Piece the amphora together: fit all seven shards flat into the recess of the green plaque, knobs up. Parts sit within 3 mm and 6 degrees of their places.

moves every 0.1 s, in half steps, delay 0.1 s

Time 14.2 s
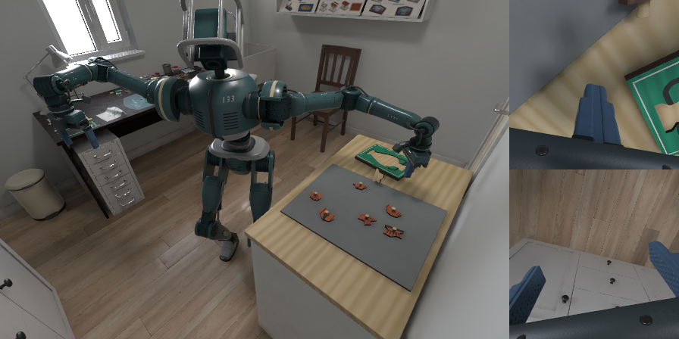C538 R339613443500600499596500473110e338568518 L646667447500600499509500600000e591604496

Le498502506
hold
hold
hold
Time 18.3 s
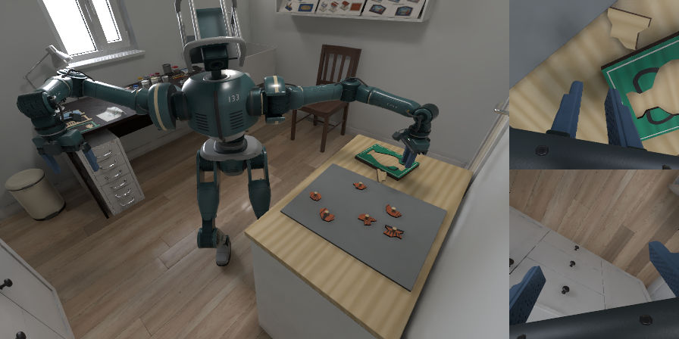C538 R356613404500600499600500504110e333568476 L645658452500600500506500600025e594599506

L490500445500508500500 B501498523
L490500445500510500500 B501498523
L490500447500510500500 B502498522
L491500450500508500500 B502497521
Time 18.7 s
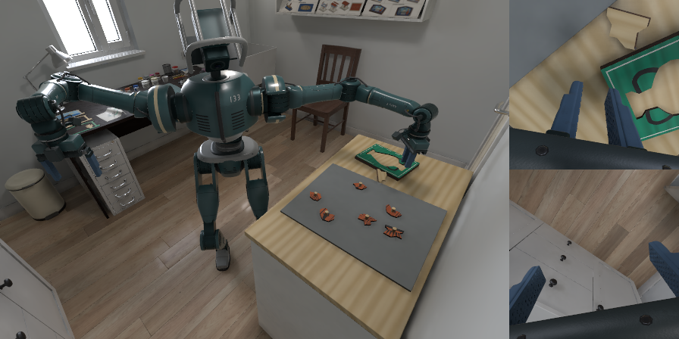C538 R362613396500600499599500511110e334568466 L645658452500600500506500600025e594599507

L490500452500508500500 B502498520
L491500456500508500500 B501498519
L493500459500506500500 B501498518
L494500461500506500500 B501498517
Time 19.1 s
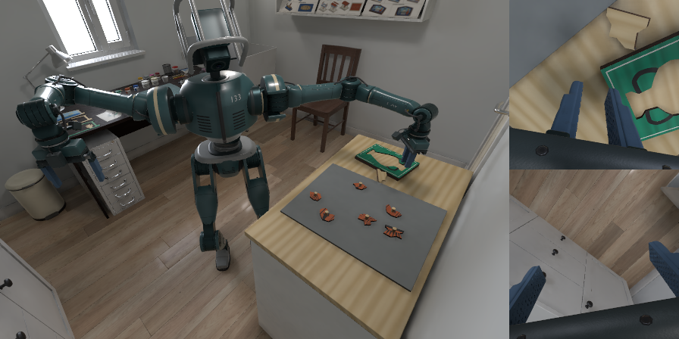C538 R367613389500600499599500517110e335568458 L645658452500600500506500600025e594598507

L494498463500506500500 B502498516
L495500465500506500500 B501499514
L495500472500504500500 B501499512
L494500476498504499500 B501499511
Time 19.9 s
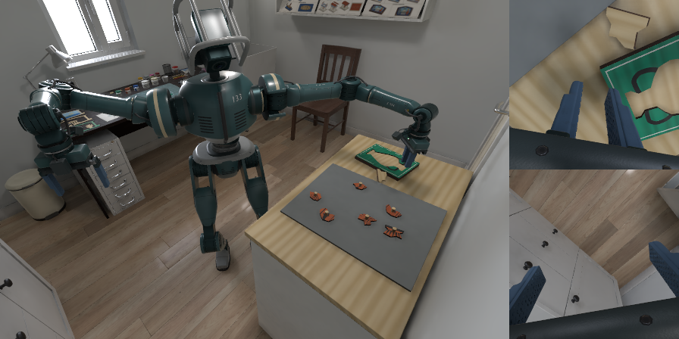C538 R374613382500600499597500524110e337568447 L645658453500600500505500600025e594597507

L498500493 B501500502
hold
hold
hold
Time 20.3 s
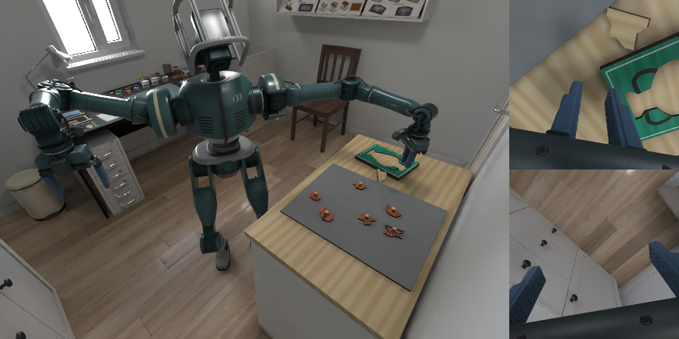C538 R375613381500600499597500524110e337568446 L645658452500600500505500600025e594597507

hold
hold
L497500503494496498500
L489500509486492498500
L480500519476486498500
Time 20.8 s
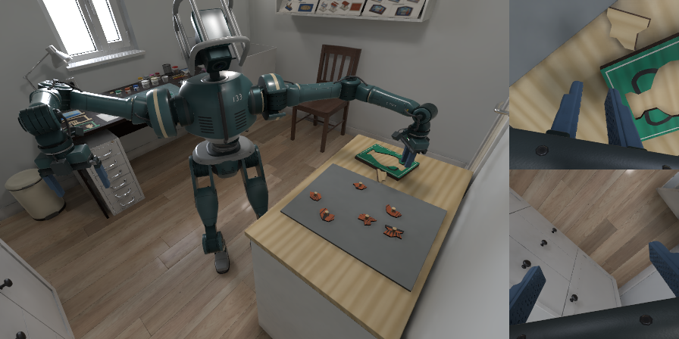C538 R375613381500600499597500524110e337568446 L645658453500600498504502600025e594597508

L472502526464478494500
L462508533454472494500
L456514538448468492500e432520627
L456524538446468493500
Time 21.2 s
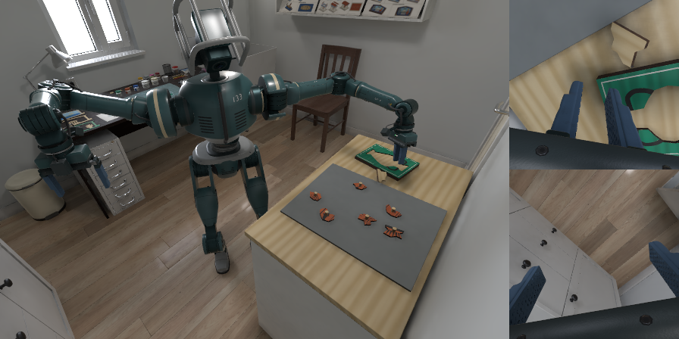C538 R375613381500600499597500524110e337568446 L639659458506596474489526596025e587598529

L457532536446468493500
L460534533450472495500
L465532530456476494500e418550565
L476526520470482496500e436544543
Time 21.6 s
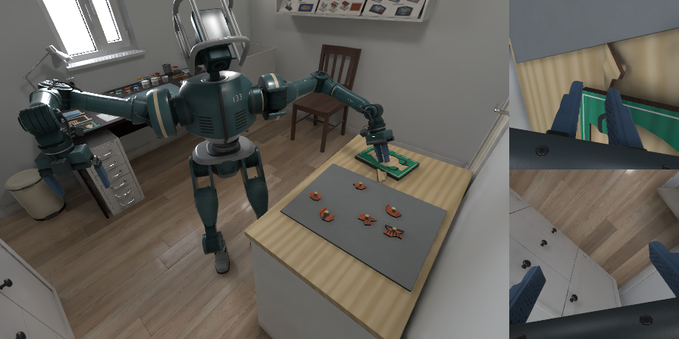C538 R374613381500600499597500524110e337568446 L629665465521579443472561574025e569605551

L484518512482488497500
L493508504492496500500
hold
L502500501500500500500
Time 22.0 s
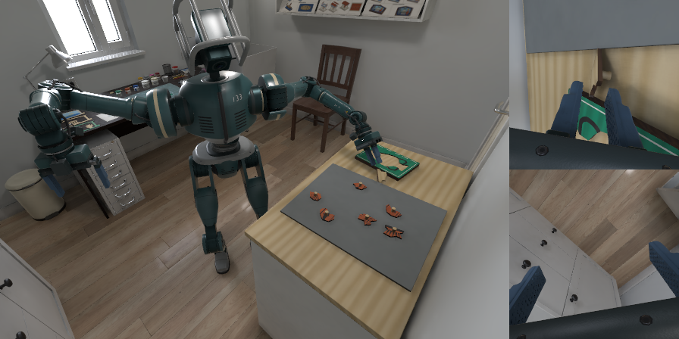C538 R374613381500600499597500524110e337568446 L625669468529568433467573560025e559612557

hold
hold
L501514490
L504526478501500498500
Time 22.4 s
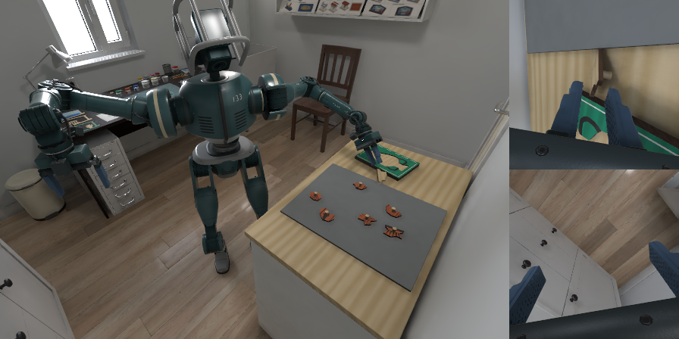C538 R374613381500600499597500524110e337568446 L625669468529568433467573560025e559612557

L507528473
L510524478
L509518484
L506512487
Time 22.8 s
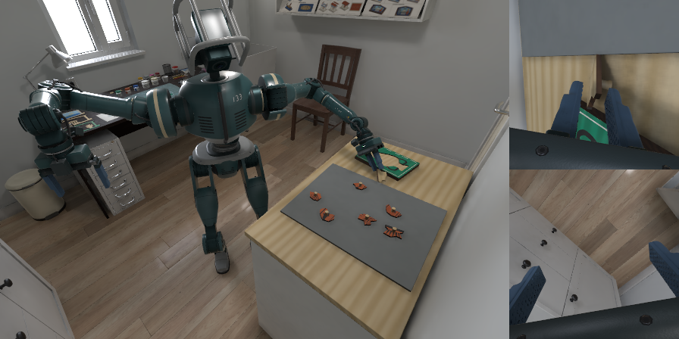C538 R375613381500600499597500524110e337568446 L627674464530568433467573560025e564613554

hold
L501502498
hold
L500500500500500500475
hold
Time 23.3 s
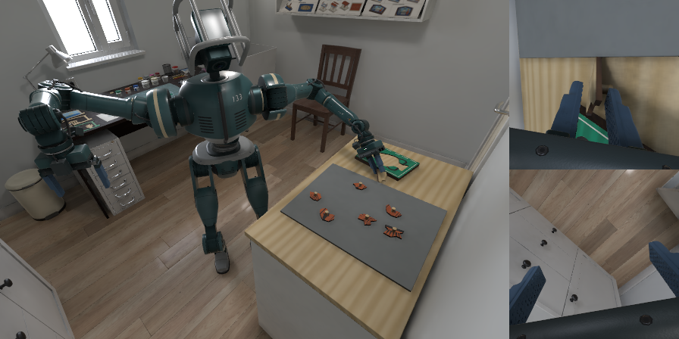C538 R374613381500600499597500524110e337568446 L628676462530568433467573560025e566613552

hold
hold
hold
hold
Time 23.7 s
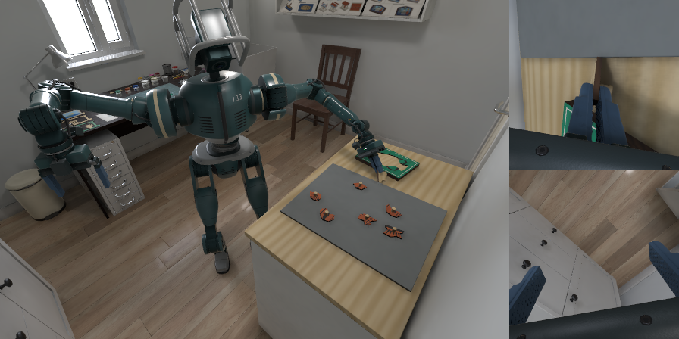C538 R374613381500600499597500524110e337568446 L628676462530568433468573560006e566613552

hold
hold
L499490502
L498476501
L494466498502494507500e498484506
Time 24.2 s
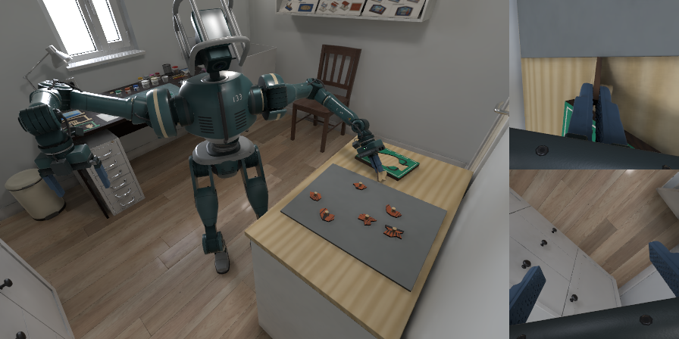C538 R375613381500600499597500524110e337568446 L628674462530568433467573560006e565613553

L488466499504488516500e503476503
L477474500506478531500
L466480501508468546500
L458484503511458559500
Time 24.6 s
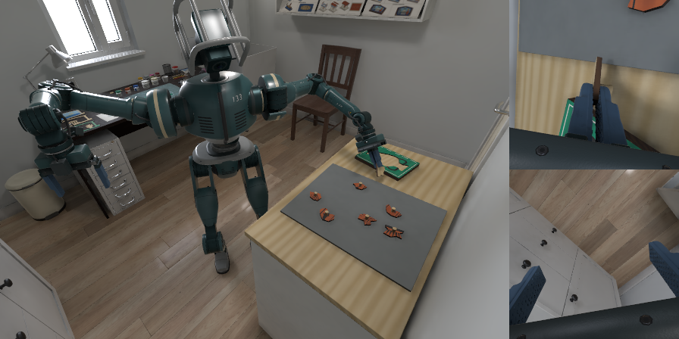C538 R375613381500600499597500524110e337568446 L624668462526575439448564557006e566607553

L451486503513452566500e521470485
L449488503514450568500e525482478
L450490501514450570500e525484478
L449496503514448570500e522486479
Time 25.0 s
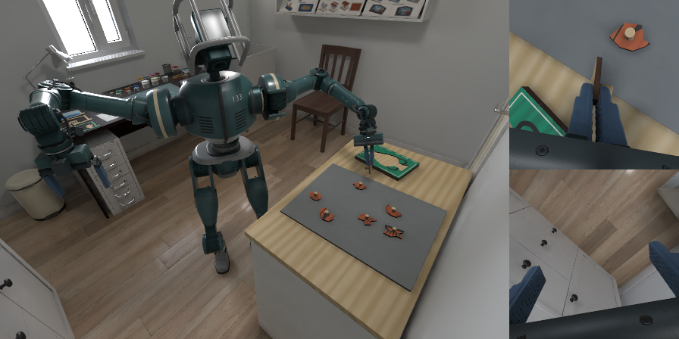C538 R374613381500600499597500524110e337568446 L614665463505588453409523535006e570600550

L449500503516450571500e520496481
L449504503516450571500
L451510503514450568500
L451514503514450568500
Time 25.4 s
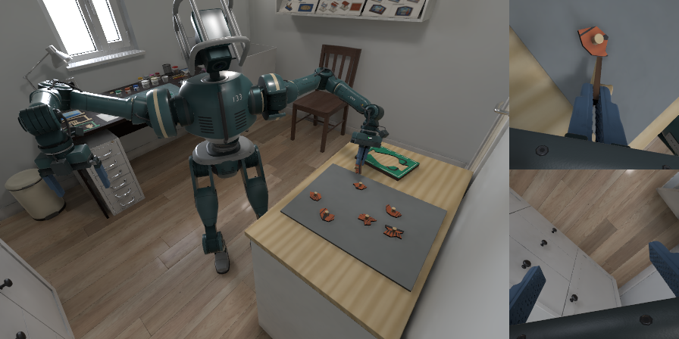C538 R375613381500600499597500524110e337568446 L603665463474588459404471498006e575599546

L451516503514450568500
L456518502512456561500e504510495
L462516504510462553500
L472512503508472538500
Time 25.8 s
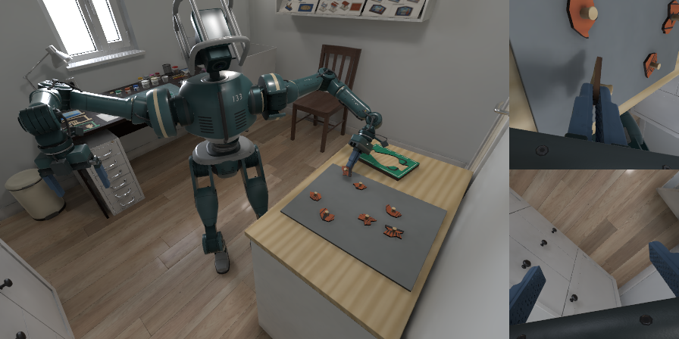C538 R375613381500600499597500524110e337568446 L593668464450573454435433464006e577599543

L483508502504484522500
L494504500502494509500
hold
L500500500500500500500
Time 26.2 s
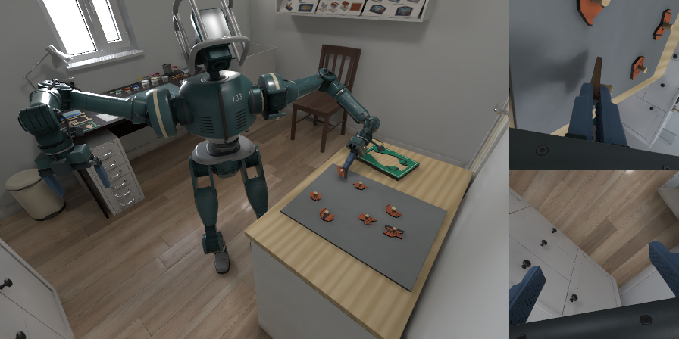C538 R375613381500600499597500524110e337568446 L590670464445567450450426455006e577600543

hold
L500502500
L498510499
L498518501
L498518499
L500512500500500500510
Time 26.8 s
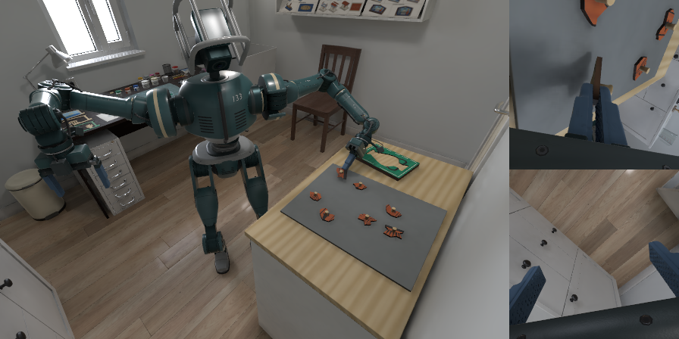C538 R375613381500600499597500524110e337568446 L589672465445567450450426455006e577600543

hold
hold
L500500500
L500502500500500500504
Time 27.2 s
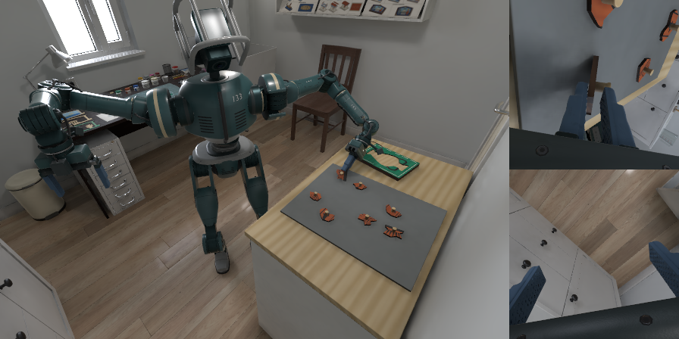C538 R375613381500600499597500524110e337568446 L589673464445567450450426455016e578600542

L505506504
L510510509
L517510515
L522506518500500500505
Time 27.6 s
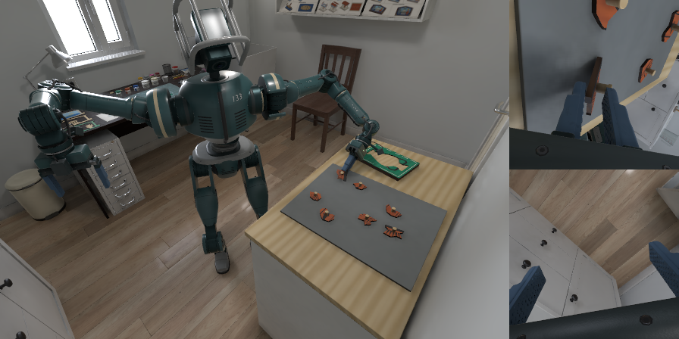C538 R374613381500600499597500524110e337568446 L590675465445567450450426455020e578601542

L523502521
L521498520
L513498512
hold
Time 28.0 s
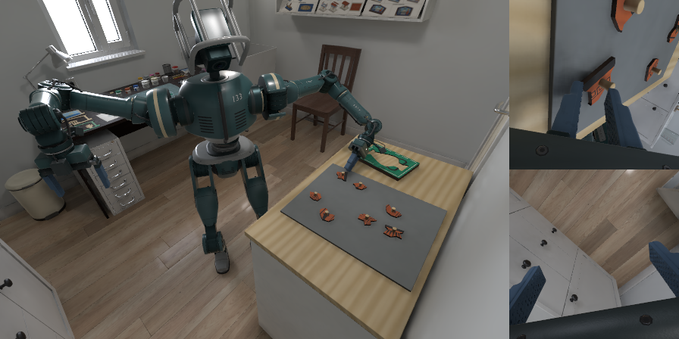C538 R375613381500600499597500524110e337568446 L595675470445567450450425455025e578601542

L500500500
hold
L500500500501500498500
L499494498504504493500e496500505
L495488496509512484500
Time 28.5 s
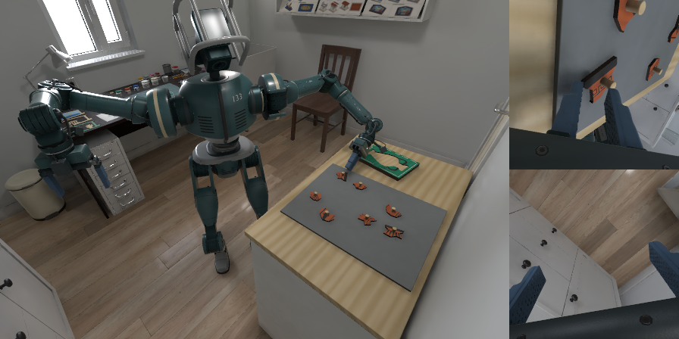C538 R375613381500600499597500524110e337568446 L595675470445568451449426455025e578601542

L488480492515524467500
L485472488521534452500
L483478485525540445500
L483490485528540443500e510474486
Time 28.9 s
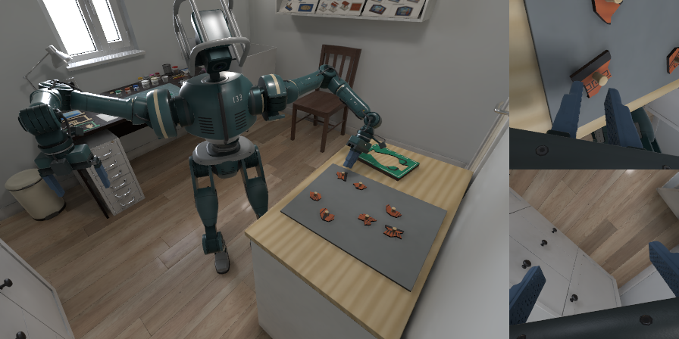C538 R374613381500600499597500524110e337568446 L593670468459586470423450460025e577596543

L483506485528540443500
L487516488525538447500
L490516491517528461500
L494510492511518476500
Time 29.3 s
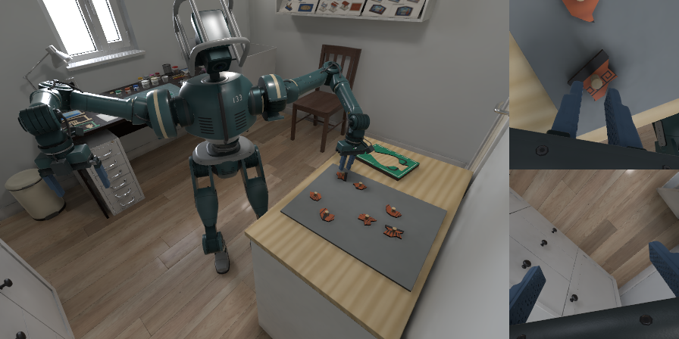C538 R374613381500600499597500524110e337568446 L590672465492600496402492480025e581591537

L497504497506508487500
L500502500
hold
hold
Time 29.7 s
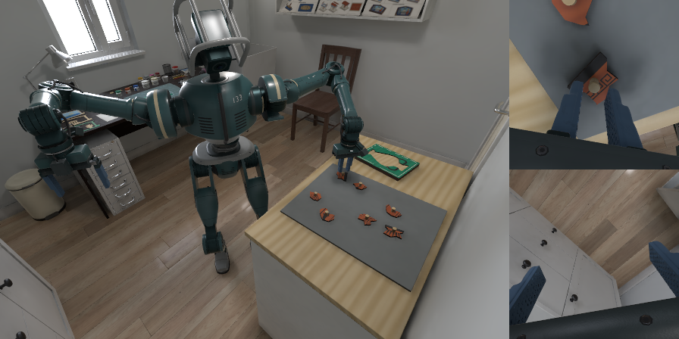C538 R374613381500600499597500524110e337568446 L589672465501600500401501485025e583590534

L500518500502500501500
L500534500
L500534500
L500524500
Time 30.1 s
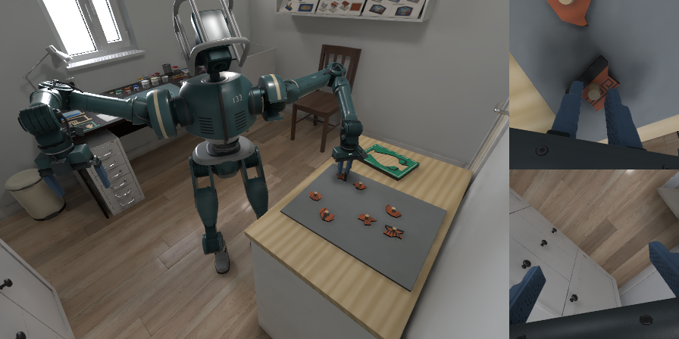C538 R375613381500600499597500524110e337568446 L589677465500600501401500485025e584591532

L500512500
L500504500
hold
L500502500502500501476
hold
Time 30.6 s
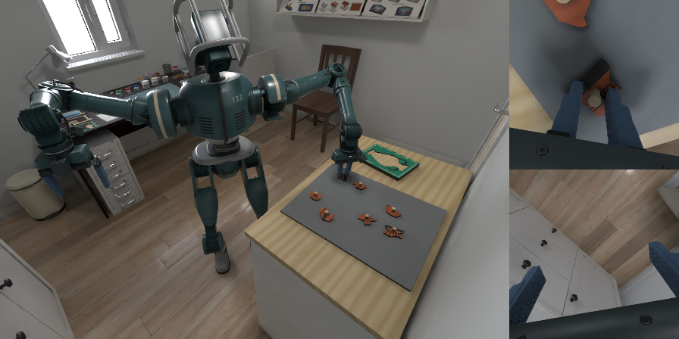C538 R374613381500600499597500524110e337568446 L589679465500600501401500485025e585591531

hold
hold
hold
hold
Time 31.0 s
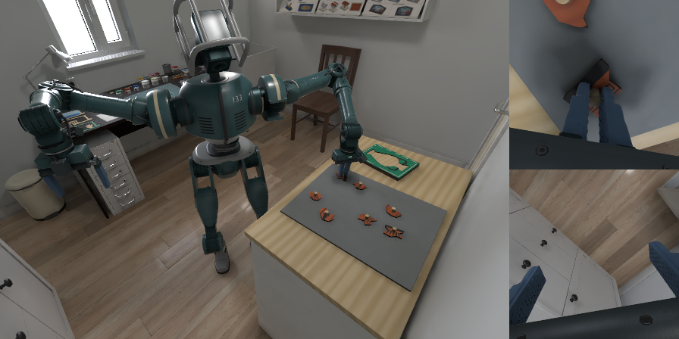C538 R374613381500600499597500524110e337568446 L589679465500600501401500485012e585591531

L500492500
L502480501
L514470502498504499500
L530464504500508500500
L558462508500514500500e491504516
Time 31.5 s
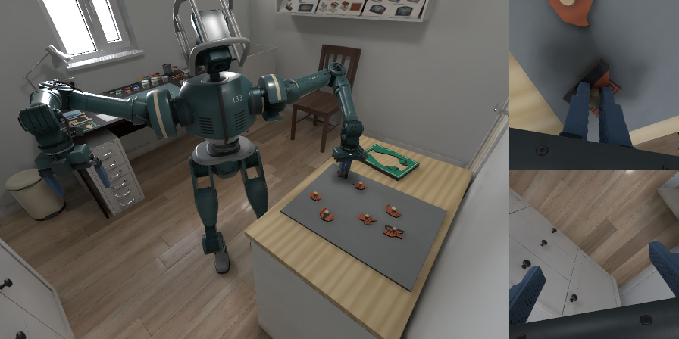C538 R374613381500600499597500524110e337568446 L590675465500600501401500486012e584590533

L586464513500520500500
L607472517500526500500
L619482518500528500500
L626492518498530499500
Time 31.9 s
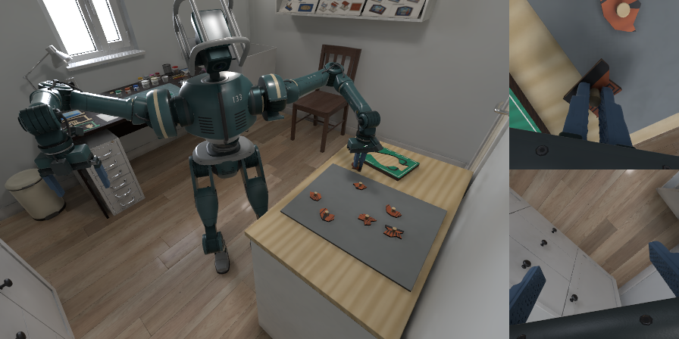C538 R374613381500600499597500524110e337568446 L607668467500600501400500500012e583591534

L625498520499532498500
L625500520501532498500
L626502518501530498500
L614508517501528498500
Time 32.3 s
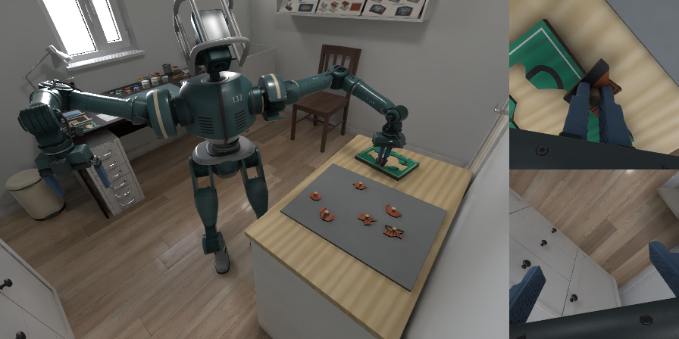C538 R374613381500600499597500524110e337568446 L634667472499600500403499523012e588593527

L598514514501524498500
L570522511499518498500
L542530505501510496500
L520528503501504496500
